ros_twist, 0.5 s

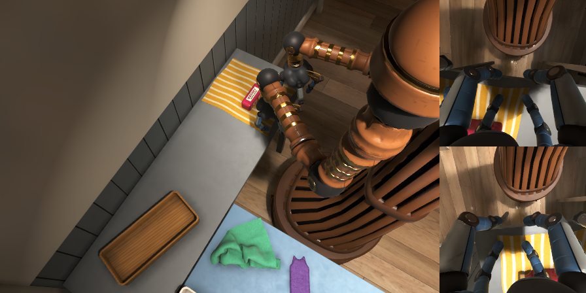R 363 -185 50, -20 3 -98, 78 61 -15, 69, tips 0 -45 179, 45 0 179, 0 44 179, -44 0 179. L 375 -8 51, -20 -2 -98, -76 63 14, 70, tips 0 45 179, 45 0 179, 0 -45 179, -44 0 179. Base. Camera 165 658 1347, 26 -32 -91, -86 -50 -6

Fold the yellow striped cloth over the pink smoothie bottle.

right_twist: {linear: {x: 0.000, y: 0.000, z: 0.000}, angular: {x: 0.00, y: 0.00, z: 0.00}}
right_gripper: {position: 0.069}
right_thumb: {thumb_x: 0.000, thumb_y: 0.000, thumb_z: 0.000}
right_index: {index_x: 0.000, index_y: 0.000, index_z: 0.000}
right_middle: {middle_x: 0.000, middle_y: 0.000, middle_z: 0.000}
right_ring: {ring_x: 0.000, ring_y: 0.000, ring_z: 0.000}
left_twist: {linear: {x: -0.004, y: 0.000, z: -0.003}, angular: {x: 0.00, y: 0.00, z: 0.01}}
left_gripper: {position: 0.070}
left_thumb: {thumb_x: 0.000, thumb_y: 0.000, thumb_z: 0.000}
left_index: {index_x: 0.000, index_y: 0.000, index_z: 0.000}
left_middle: {middle_x: 0.000, middle_y: 0.000, middle_z: 0.000}
left_ring: {ring_x: 0.000, ring_y: 0.000, ring_z: 0.000}
cmd_vel: {linear: {x: 0.000, y: 0.000}, angular: {z: 0.000}}
